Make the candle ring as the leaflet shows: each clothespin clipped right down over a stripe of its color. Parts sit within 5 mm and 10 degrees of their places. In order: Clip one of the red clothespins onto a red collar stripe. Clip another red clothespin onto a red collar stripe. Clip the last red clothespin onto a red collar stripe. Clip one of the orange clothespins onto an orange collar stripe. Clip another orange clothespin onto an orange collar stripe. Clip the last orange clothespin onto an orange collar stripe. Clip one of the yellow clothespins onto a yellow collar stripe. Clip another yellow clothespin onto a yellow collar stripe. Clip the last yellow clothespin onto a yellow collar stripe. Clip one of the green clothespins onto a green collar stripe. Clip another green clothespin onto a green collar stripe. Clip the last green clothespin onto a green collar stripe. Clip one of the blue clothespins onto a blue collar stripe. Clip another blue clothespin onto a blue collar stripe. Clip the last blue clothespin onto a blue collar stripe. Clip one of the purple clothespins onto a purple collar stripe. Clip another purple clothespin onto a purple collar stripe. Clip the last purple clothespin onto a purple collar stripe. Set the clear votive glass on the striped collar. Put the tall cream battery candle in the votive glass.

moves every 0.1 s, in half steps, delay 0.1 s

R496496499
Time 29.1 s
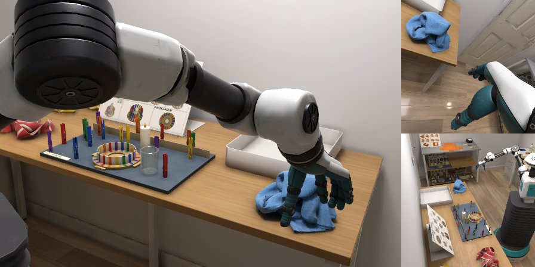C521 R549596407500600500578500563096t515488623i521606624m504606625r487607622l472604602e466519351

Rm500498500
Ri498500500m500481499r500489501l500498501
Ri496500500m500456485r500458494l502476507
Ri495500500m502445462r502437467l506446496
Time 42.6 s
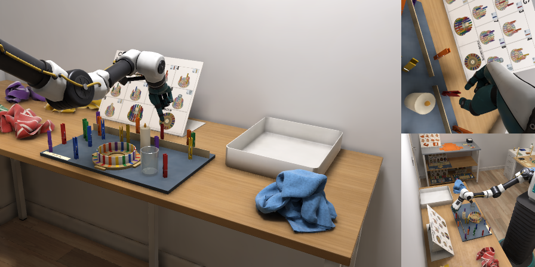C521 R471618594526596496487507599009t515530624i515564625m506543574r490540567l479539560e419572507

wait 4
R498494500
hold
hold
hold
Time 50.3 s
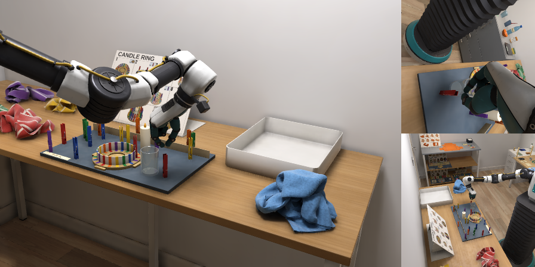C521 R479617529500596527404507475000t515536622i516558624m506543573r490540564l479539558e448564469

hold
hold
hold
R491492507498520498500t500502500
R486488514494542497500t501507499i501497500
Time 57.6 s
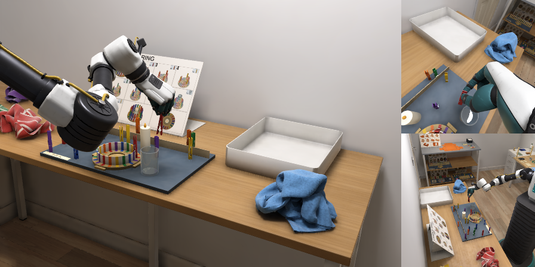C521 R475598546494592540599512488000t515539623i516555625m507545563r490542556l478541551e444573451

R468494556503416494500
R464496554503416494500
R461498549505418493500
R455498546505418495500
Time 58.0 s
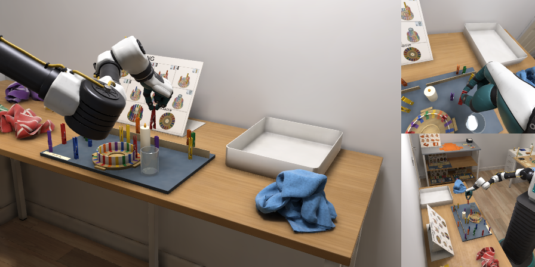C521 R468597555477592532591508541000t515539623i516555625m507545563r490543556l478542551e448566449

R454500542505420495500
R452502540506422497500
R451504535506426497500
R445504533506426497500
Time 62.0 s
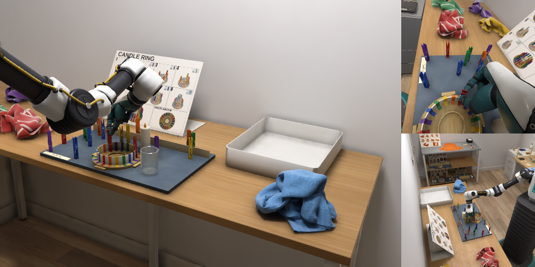C521 R432624571466592480450500586004t517534624i516560625m507545563r490543556l478542551e425581491

Ri499505500m500499507r500498507l501498505
R496492497r500500504l500499503
R498484498m500501504r500500502
R498472498m500500505r500499504l500499504
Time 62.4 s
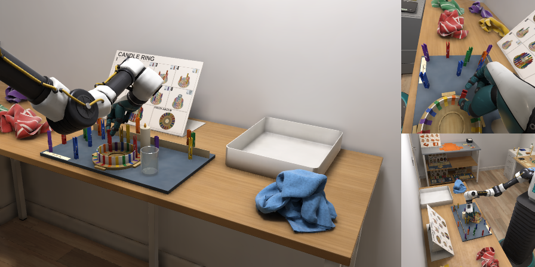C521 R432623571466592480450500586013t516527624i515567625m507543570r490541562l478540556e425582491

R498452500t500504500i501496500m500500503r500499503l501500503
R496438499t499502500i500498500m499500502r500500503
R498442500t499503500i500496499
R498460498t499500501i499500500
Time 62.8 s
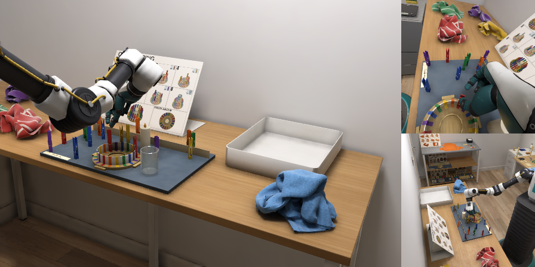C521 R432615571466592480450500586010t515529624i516564625m506544574r490540566l479539559e426580490

Rt500503499i500496499r500500499
Rt501509498i501491498m500500497r500500497l500500498
Rt500499500i500501500m500500501r500499500l500499500
Rr500500501
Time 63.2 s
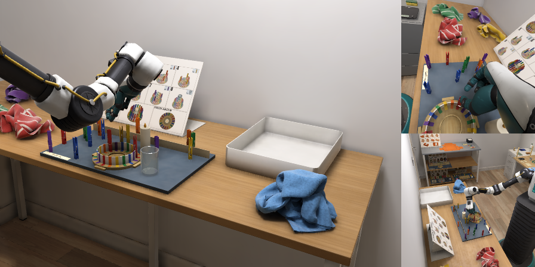C521 R432612571466592480450500586001t516535623i516558624m506544572r490540564l479539558e428579490

Ri499506502m500500502
Rl500500501
hold
R497494495
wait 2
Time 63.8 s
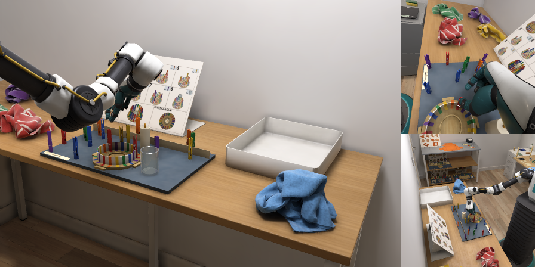C521 R432611571466592480450500586010t515529624i515564626m506544574r490540566l478539560e428579490

hold
hold
B499495504
B496487512
B493478520
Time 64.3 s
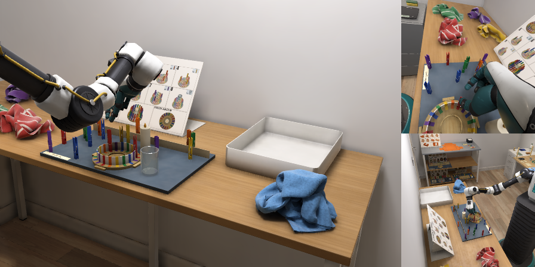C521 R432611571466592480450500586010t515529624i515564626m506544574r490540566l478539560e428579490

B491470526
B489464531
B488461534
B488462534
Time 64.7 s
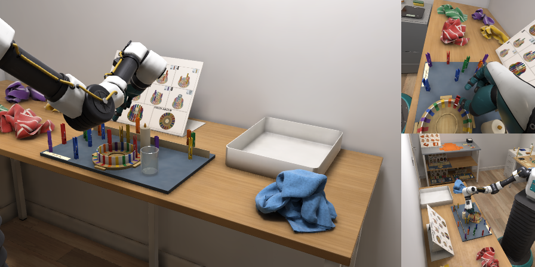C521 R435611572467592478444500583010t515529624i515564626m506544574r490540566l478539560e437579491

B489464532
B491469527
B493476521
B495485514
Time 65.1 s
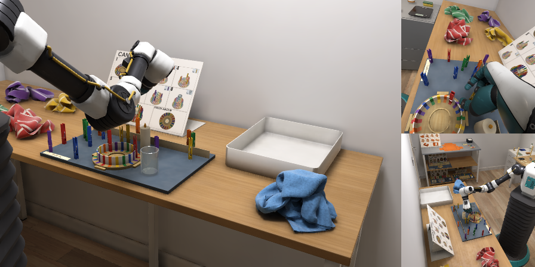C521 R439611574469592475436500577010t515529624i515564626m506544574r490540566l478539560e447579494

hold
hold
hold
hold
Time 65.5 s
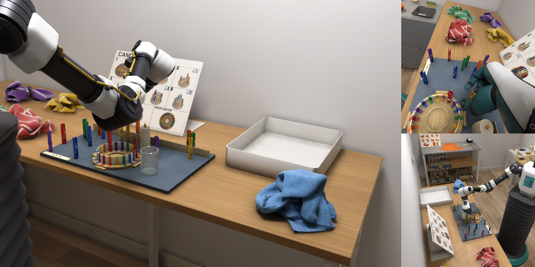C521 R439611575470592474434500576010t515529624i515564626m506544574r490540566l478539560e450580495

hold
hold
hold
hold
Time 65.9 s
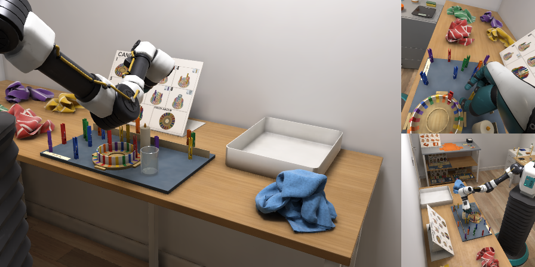C521 R439611575470592474435500576010t515529624i515564626m506544574r490540566l478539560e450579495

hold
hold
hold
R488492500500506500500
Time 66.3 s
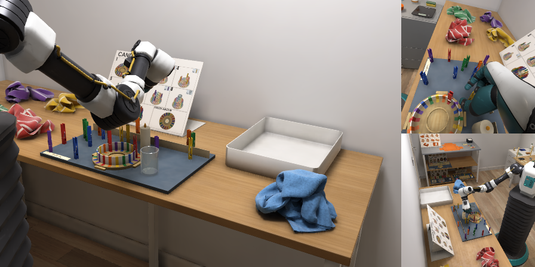C521 R439611575470592474435500576010t515529624i515564626m506544574r490540566l478539560e450579495

R475490503500512500500
R450492509498526498500
R425498516496538497500
R398504524496552497500
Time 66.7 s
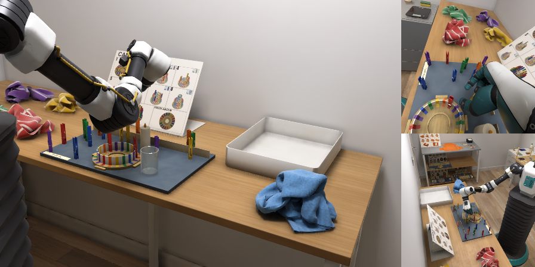C521 R435610576469592476441501580010t515529624i515564626m506544574r490540566l478539560e448582493

R381510528496560497500
R375516529496564497500
R379518527496562497500
R391518525496558497500
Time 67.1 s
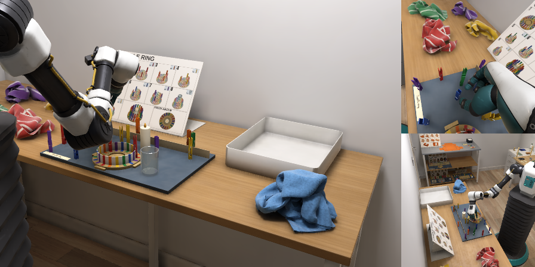C521 R414613582463592486474504596010t515529624i515564626m506544574r490540566l478539560e430593491

R404518521496550497500
R427514514498538498500
R450512509498524498500
R475506503498512500500
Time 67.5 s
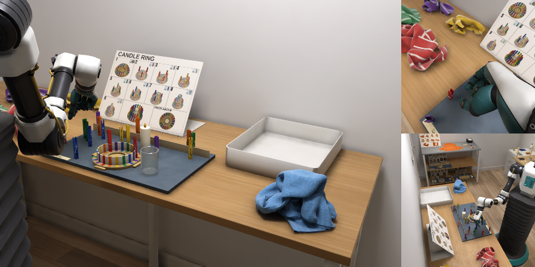C521 R396616587460592497507506600010t515529624i515564626m506544574r490540566l478539560e404598490

R490502501500504500500
hold
hold
hold
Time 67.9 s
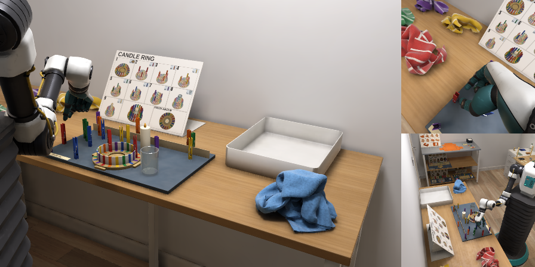C521 R393617588460592499512507599010t515529624i515564626m506544574r490540566l478539560e399598489

R488506498
R480516499
R474528500
R476534501500502498500t500505501i501494500
